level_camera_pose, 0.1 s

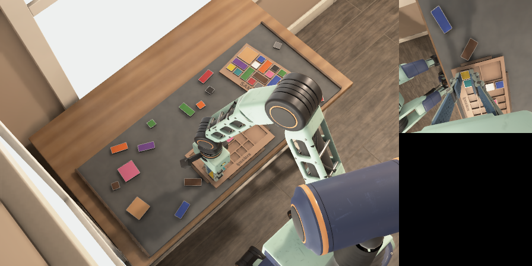R -54 1502 578, 0 100 0, -66 0 75, 23. Base. Camera 1547, -6 90 43, 100 7 0
R486875394500600500434500575023 B500500500

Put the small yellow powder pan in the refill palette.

R486877394500600500434500575018
